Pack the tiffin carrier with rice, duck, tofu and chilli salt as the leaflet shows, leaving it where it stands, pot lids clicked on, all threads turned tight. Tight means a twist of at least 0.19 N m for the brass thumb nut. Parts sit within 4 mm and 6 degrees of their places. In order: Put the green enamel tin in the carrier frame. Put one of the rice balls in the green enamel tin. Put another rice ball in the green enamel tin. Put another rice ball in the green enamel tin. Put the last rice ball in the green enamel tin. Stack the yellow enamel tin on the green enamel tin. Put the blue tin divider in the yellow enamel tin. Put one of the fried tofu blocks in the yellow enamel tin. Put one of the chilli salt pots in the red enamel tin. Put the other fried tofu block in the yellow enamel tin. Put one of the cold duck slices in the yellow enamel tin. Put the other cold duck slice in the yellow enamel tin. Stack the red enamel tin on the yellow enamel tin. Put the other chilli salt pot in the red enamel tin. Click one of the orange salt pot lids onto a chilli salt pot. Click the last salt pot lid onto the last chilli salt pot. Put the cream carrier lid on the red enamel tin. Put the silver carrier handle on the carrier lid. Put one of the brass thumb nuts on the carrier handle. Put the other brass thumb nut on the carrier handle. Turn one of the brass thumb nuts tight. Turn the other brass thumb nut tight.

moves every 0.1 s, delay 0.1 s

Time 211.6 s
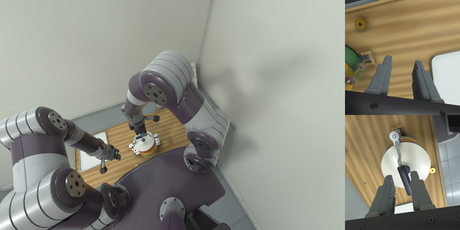C558 R463656320500600500520500402028e498542298 L418693289500600501400500498036e421567282

R548513529500531500500 L551521486e533520523
R549519529500533499500e509502510 L544522487e533523519
R548522529500533499500e510507528 L535521488
R548525528500533499500e509510533 L522517493
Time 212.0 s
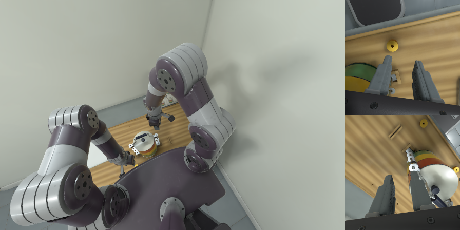C558 R483663332499600499473499404028e505543307 L436702283499600500400499498036e436576290

R546527527501533499500e511514535 L510513497
R545530525501533498500 L503508498
R541531524501531498500
R534532520501528499500
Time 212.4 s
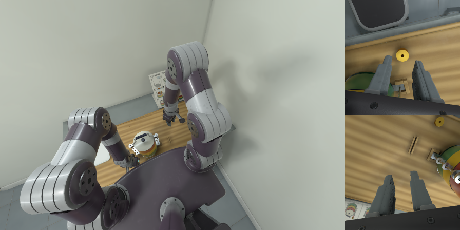C558 R501675343500600499433499426028e510551322 L439705282500600500400500498036e438580292

R526530514501524499500
R515523507501517499500
R507516503502510499500
R502508500
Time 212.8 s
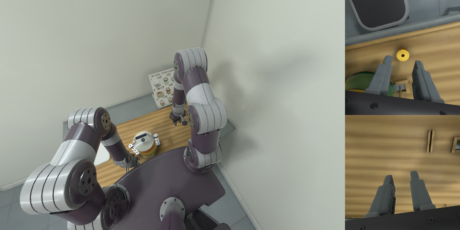C558 R508685347500600500416500446028e512559331 L439705282500600501400500498036e438580292

R501502499501502500500
R500499499500501500500
hold
hold
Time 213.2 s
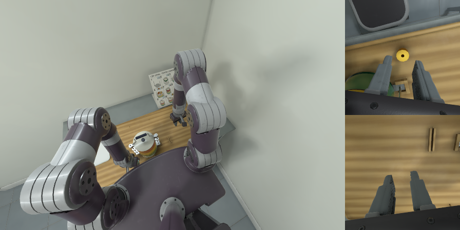C558 R508686347500600500415500448028e512560332 L439705282500600501400500498036e438580292

hold
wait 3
R499499499
hold
hold
